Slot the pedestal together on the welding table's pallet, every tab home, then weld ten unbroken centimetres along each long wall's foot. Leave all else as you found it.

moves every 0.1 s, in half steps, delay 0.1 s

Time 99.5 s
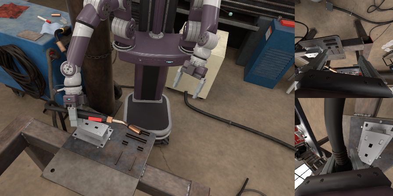C547 R438677368511579440512559580041e456585449 L552651398475589461575492434094e572558477

hold
hold
R504492504
R508492502500496502500 B500499498
R514492498500494504500 B500499495
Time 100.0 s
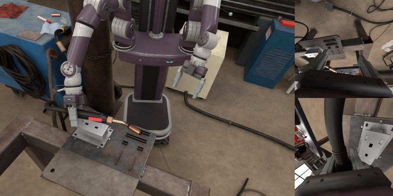C547 R439677368511579440512559580041e456585448 L552651398475589461575492434094e572558477

R518492495 B500498493
R526492493500494504500 B500497491
R532492491500492502500 B501497488
R536492487500492502500 B501497486
R541492485500490502500 B500496484
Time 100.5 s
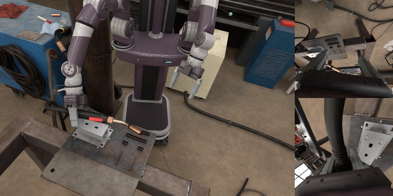C547 R439678368511580440511559580041e456585449 L548651397474589462572492431094e570558475

R547492484500490502500 B500495482
R549492484498490502500 B501494481
R551492482498490502500 B501494480
R555492478500488502500 L502498502 B500494478
R559490478500486502500 B500494477
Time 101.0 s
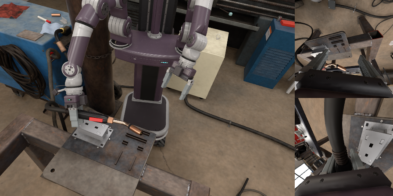C547 R439678368511579440511559580041e454586450 L537651395471589464567492427094e565558472

R561490480500488502500 B501494476
R563492478500488502500 B501493476
R563492476500488502500 B501493475
R561492478500486502500 B500493476
R561492480498486502500 B500493476
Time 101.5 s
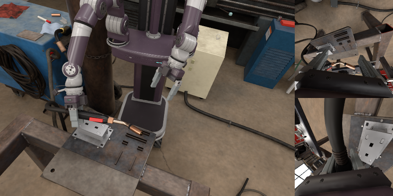C547 R439678367511580441511558580041e452586452 L524651394468589467561492421094e559558469

R559490478498488502500 B501494477
R557492480500488502500 B501494477
R555492478500488502500 B500494478
R553492482500490502500 B500494479
R549490484500490502500e517500483 B501495481
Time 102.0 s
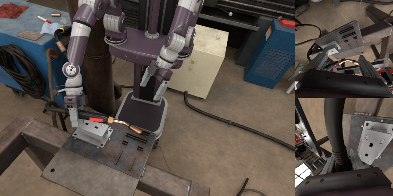C547 R439678367511580440511559580041e449587453 L512651395465589470554492416094e552558466

R543492484500490502500e515500483 B501495483
R537492485498492502500e511498484 Le498500496 B500496484
R534492491498492502500e512500488 B500496486
R530490493500492504500e510500492 B500497488
R524492495500494504500e508500488 B501498491
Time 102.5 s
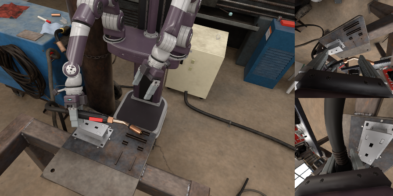C547 R439678368511579440511559580041e448587454 L503651396463589472549492413094e547558464

R518492495500496502500e506498490 B500498493
R512492498500496502500e502498494 B500499496
Re500500496
hold
hold
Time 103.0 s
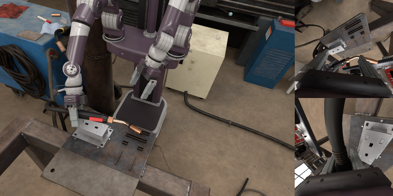C547 R439677368511579440511559580041e447587454 L500651396463589472547492412094e545558463

hold
hold
L500498502
L490494494496502502500
L471488479488504506500
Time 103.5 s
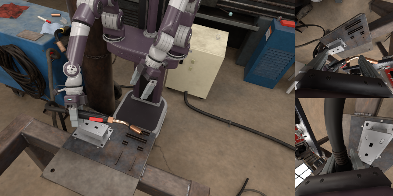C547 R439677368511579440511559580041e447587454 L500651396463589472547492412094e545558463

L451480462480504511500e483506481
L432476448474504513500e477504473
L422472437468504511500e469508467
L422472431462502507500
L428474430462496501500
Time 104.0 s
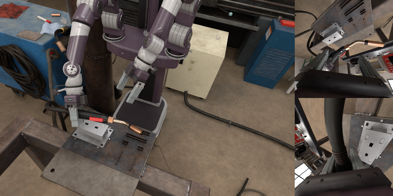C547 R439678368511580440511559580041e447587454 L484646383455578457545478413094e540559458

L436484438466492495500
L448500452471488485500e445518466
L459518469481488477500e443530476
L470538491491486466500e441536480
L478550515501490464500e441534484
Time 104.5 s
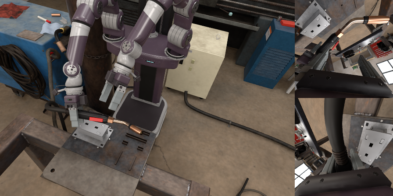C547 R439677368511579440511559580041e447587454 L470647369467569436547453425094e528564449

L485550529509494468500e450530490
L489546534513496474500e458526493
L493538536511498478500
L497526528510500486500
L499512516506500494500
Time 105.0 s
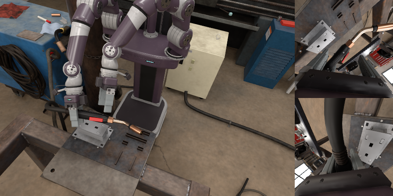C547 R439678368511580440511559580041e447587455 L466659376489580441538448423094e516570447

L502502506502500498500
hold
hold
hold
hold
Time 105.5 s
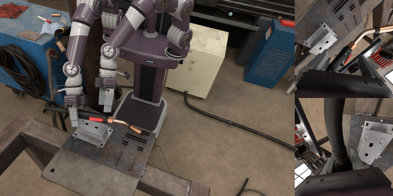C547 R439677368511579440511559580041e447587455 L466660377490581442537449422094e514571447

hold
L502496502
hold
hold
hold
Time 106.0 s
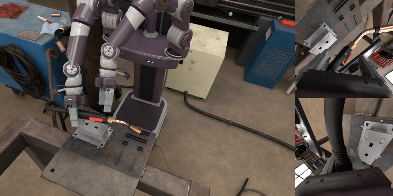C547 R439677368511579440511559580041e447587455 L466660377490581442537449422094e514571447

hold
hold
hold
hold
hold
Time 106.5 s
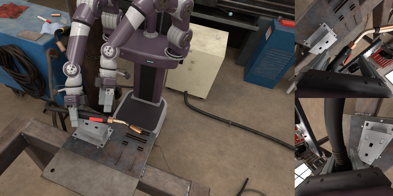C547 R439677368511579440511559580041e447587455 L466660377490581442537449422094e514571447

hold
hold
L496506492500500502486
L489518478
L483534463
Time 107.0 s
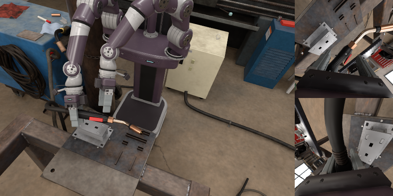C547 R439677368511579440511559580041e447587455 L465661376490581442537449422080e514571446

R500494504 L480544453498502502500
L482556451
L488558454
L495548464
L497534474
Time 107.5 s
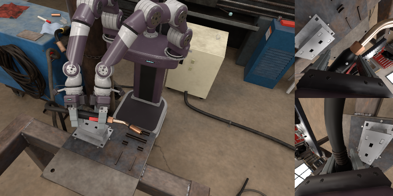C547 R439678368511579440511559580041e447587455 L460675364489581442537449422080e507583436

L499520484
L500512490500500500500
L500510492
L500510492
hold
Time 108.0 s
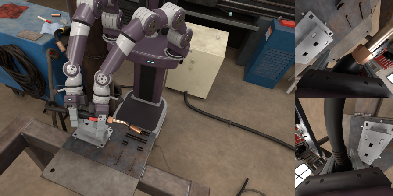C547 R439677368511579440511559580041e447587455 L460680359489581442537449422080e505589432

hold
hold
hold
L502498502500500500460
L502500502500500500460
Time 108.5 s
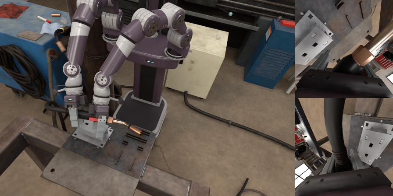C547 R439678368510580440511559580041e447587455 L459681359489581442537449422079e505590432

L502500502498500500460
L502498500498498500490
L502496500500498500490
L502496500500498500490
hold
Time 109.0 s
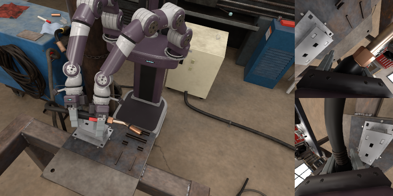C547 R439677367511579440511559580041e447587455 L459681359489581442536449422060e505590432

hold
hold
hold
R504474508498496504500 L504480502498494504500
R506450508496492508500 L506458504494492508500e513482516
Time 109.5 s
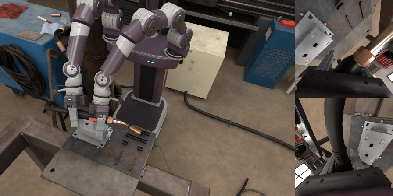C547 R439677368511579440511559580041e447587455 L459681359489581442536449422060e505590432

R508422512492490512500 L510432508492490512500
R510402512490488514500 L512416512490486514500
R510390512489486516500 L512404512490484514500
R510386512489484518500 L512402512491484516500
R512384512489486518500 L512402510491484518500
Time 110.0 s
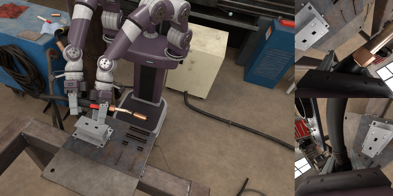C547 R441657369508575434498566575041e451577463 L461661362486574434547446430060e511580439

R512384512489484518500 L512402510491484518500
R512382512489484518500e513446540 L512402510491484518500e531466537
R512380512489484518500e513448540 L510402510491484520500e533470537
R512380512489484520500e513454542 L510402510489482522500e531472533
R514378512489486520500 L510402512489482522500e529476531
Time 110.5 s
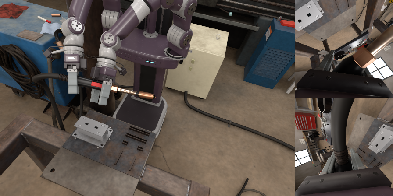C547 R444629371507569428481572567042e454563474 L464635365484565425560447440060e520568450

R514376512489486520500 L510402512489482522500
R514374512487486522500 L510400512489482524500
R514372514487486522500 L508400512489482524500
R516370513487486520500 L508400512489484526500
R516372513489486520500 L508402510489484528500
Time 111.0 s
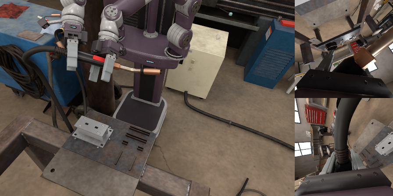C547 R446602373506561421464575556043e457556485 L466610368485554417572448453060e528561458

R516374511489486520500 L506406508489484528500
R510386508489488524500 L498418504489484532500
R506404504491488526500 L492440500493484536500
R498434494497490528500 L482472493497484540500
R489462484501492532500 L471502483501486542500
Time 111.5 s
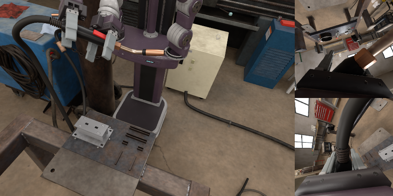C547 R448581373506556417448572545044e459552489 L467590370486546412582455464062e531557462

R479496473505496536500 L457540473506488546500
R473520467509498538500 L449564468510488548500
R469536463511498540500 L443580466512488550500
R469540461511498540500e499512468 L439584466514490548500e453556458
R469544461513498540500e496524438 L437584466514490546500
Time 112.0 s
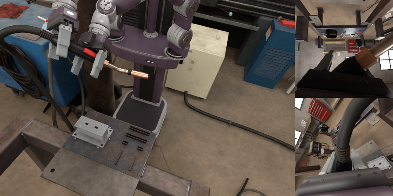C547 R440591364493562422430552548044e457555479 L455605362476549416592483464064e524562456

R471544459513498540500 L437582466516488545500
R471546457513498538500 L435582464516488545500
R473546457513498538500 L435578464516490543500
R473548457513498538500 L433576464515490541500
R475548457513496538500 L433574464515490541500
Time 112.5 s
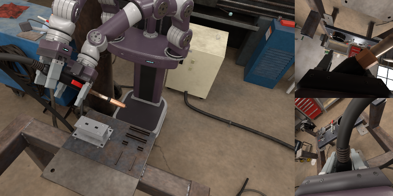C547 R429609352475567430418524552044e455564463 L440627353463550422593515465064e514577445

R475552457513496538500 L433574466517490541500
R475554457513496538500 L431572464517490541500
R476554455513496538500 L431568464517490541500
R478554457513496538500 L433566464517490539500
R482558457513496534500 L439566466517488537500
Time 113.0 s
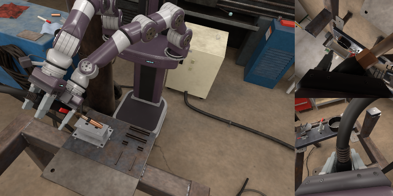C547 R419627340457566438415492552044e454579446 L424647344450547428584546471064e503597433

R493562460513494528500 L451568468517488531500
R515562467511492516500 L485566474517486517500
R537560477510490502500 L515564483514484504500
R546544486508490496500 L530548491512484496500
R540530495506490494500 L526534497510486494500
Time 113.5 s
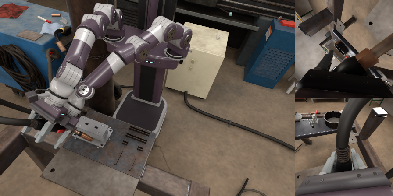C547 R418645331452566442414478547044e454599434 L420665337447548430579558480065e498616425

R528512499 L514516500
hold
R516494501
hold
hold
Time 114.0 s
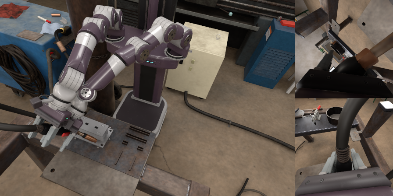C547 R421649331455568442413480545044e455602433 L423669337450551430581556483064e498616425

hold
R520504501504494500500e506502498 L504508502506490500500e492516500
R528518499506492500500 L512520502508486500500e494522500
R532526499506490500500 L516528501508484500500e492520500
R532526501506490500500 L514528502508484500500e490520500
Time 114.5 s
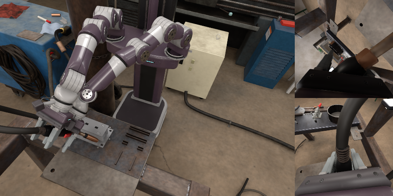C547 R423652330457569442412480542044e455603432 L425672337452552430582556486064e499618425

R526522503506492500500 L510524504
R522520505506492500500 L508520506506488500500
R520514507 L504516506506488500500
R516514507504494500500 L502516508504488500500
R514508508
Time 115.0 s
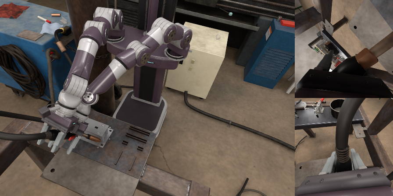C547 R425658331460571442410480538044e455605432 L427678338455554429583556490064e499621425

R514502506
L500502504
hold
hold
hold
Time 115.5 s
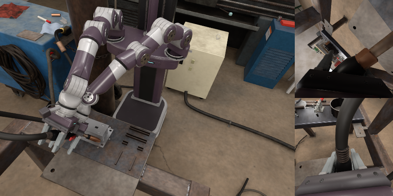C547 R425659331460571442410480538043e455605432 L427679338456554429583555491064e499623426

R516494497504494502500 L502496500500498492500
R518486493504494504500 L502488496493504482500
R518478493504492506500 L500480498489510476500
R518476497504492508500 L498478502489512474490
R518478503504492508500 L496476506487512474490
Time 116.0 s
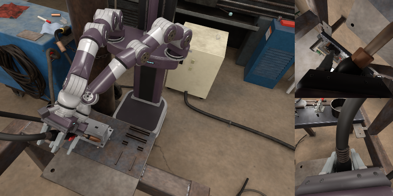C547 R426656330460572443410479537044e456606431 L428677337457555429587545482057e499620425

R520482503504490508500 L496478508487512472490
R520488505504490508500 L496484510487512472460
R520496505 L496490510489510472460
R522502505502490504500 L496496510493504478490
R524508505502488500500 L498500510497496484490
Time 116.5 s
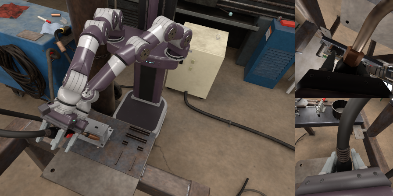C547 R426653330460572443409476534045e456604432 L428675338458555428591525466049e499616426

R524514505502486498500 L500506510500488488490
R524518505504486498500 L500510508500486488490
R522514503504488498500 L500504508
L498494510502492492500
L498492510
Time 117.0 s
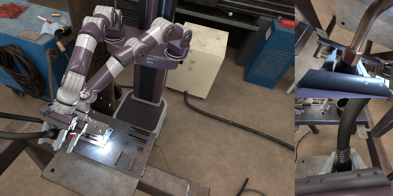C547 R427656331466573441406479528045e455601433 L429678338464556425593520470048e497619426

hold
hold
hold
L496492510
L494492510
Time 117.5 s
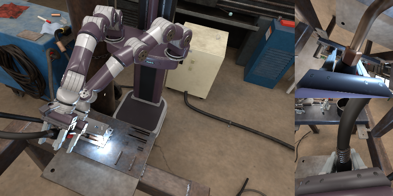C547 R427656331466573441406479527045e455601433 L429678338464556426593520470048e497618426

R516504503502496504500
L492492508502492496500
R516504501504496504500 L492492508
R516504501504496504500
R516502501 L494490508
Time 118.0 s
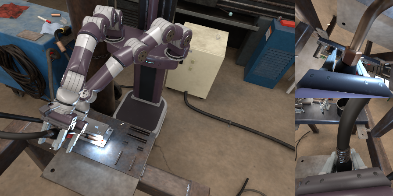C547 R427656331466573441406478527045e454601433 L428679338464556426593521470048e497619426

L492488508502494496500
R516500503502496506500 L492488510
R516500503
L494488508
L494488508502492496500
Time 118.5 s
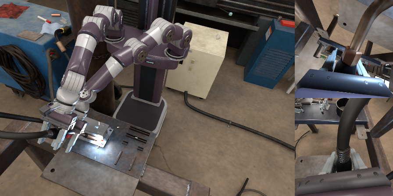C547 R426656331465573441407477527045e455601433 L428679339463556426593522470048e496619426

R516500503504496506500 L492488508
hold
R516500503 L494488508
L494488510502494494500
R516500503502496504500 L494488510502494496500
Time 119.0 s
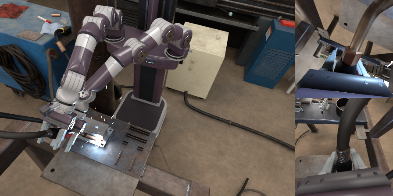C547 R426656331464573441407476527045e455601433 L427678339463556426593524471048e496619426

R516500503502496506500 L494488510
L492488508
L492488508502494496500
R516502501 L494488508
R516500503502496504500 L494488508502494496500
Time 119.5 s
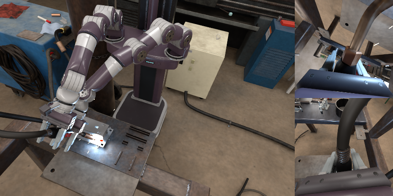C547 R426656332463572441407475527044e455600434 L426678339462555426592525471048e496619427

R516500503502496506500 L492486508
R516500503
R516502501504496504500 L494488508502494496500
R516502501504496504500 L494488508
R516500503 L494486508
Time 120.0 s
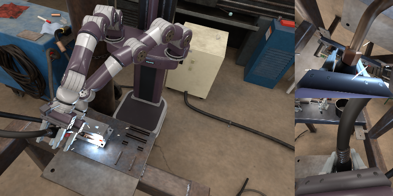C547 R425655332463572442407473526044e455600434 L426678339461555426592526471048e496619427

R516500503502496506500e506502498 L494486510502494496500e488504504
R516500503 Le488504502
L494488508
hold
hold
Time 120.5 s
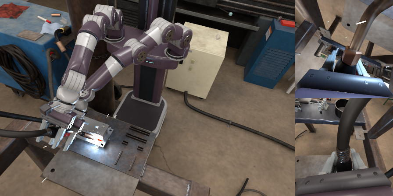C547 R425655332462572442408473527044e455599434 L425678340461555426592527471048e496620427

L496488508502494496500
R516502501 L494488508
R516502501504496506500
L492486508502492498500
R516500503
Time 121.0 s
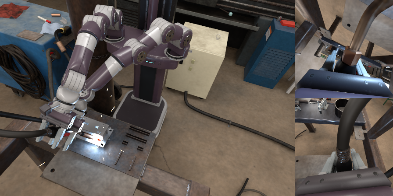C547 R425655332461572442408472526044e455600434 L425678340461555427592527471048e496620427

L492486508
R516502503502496504500 L494486508502494496500
R516502503 L494486508502494498500
R516502503504496506500 L494486508
L492486508
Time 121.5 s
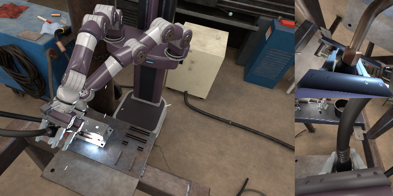C547 R425655332461571442408471526044e455599434 L424677340460555426592528471048e496620427

L492486508502492498500
R516502503
R516500503502496506500 L492486510502494498500
hold
R516500501 L494486508
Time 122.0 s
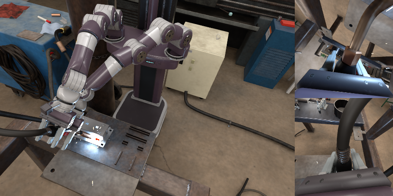C547 R424655333459571442409469526044e455599434 L424677341459554426591530472048e496621428

R516500501504496504500 L494486508504494496500
L494484508
R516502503504494506500 L494486508502492498500
R516502503 L494484510
R516502503 L494486510502494498500
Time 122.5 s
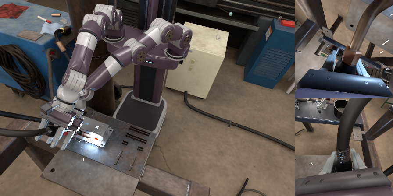C547 R424654333459571442409468525044e455599434 L423677341459554426591531473048e495621428

R514502504504496506500 L494484510
L492484508504494498500
hold
R516502501 L494486508502494498500
R516502503502496506500 L494486508
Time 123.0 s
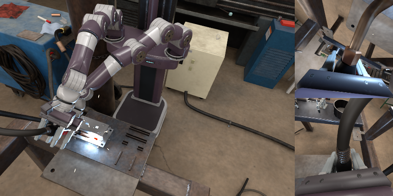C547 R424654333458571443409467525044e455599434 L422676341459554427591532473048e495621428

L494484508
L494484508504494498500
R514502502504496506500
L492484508
L492484508502494500500
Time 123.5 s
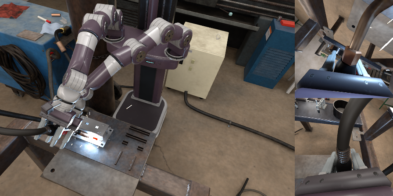C547 R423654333457570443410466525044e455598434 L422676341458554427590533473048e495621428

hold
R516502503504494506500 L492484508
L492484510
L492484510502494500500
R516502501504496506500 L492484508
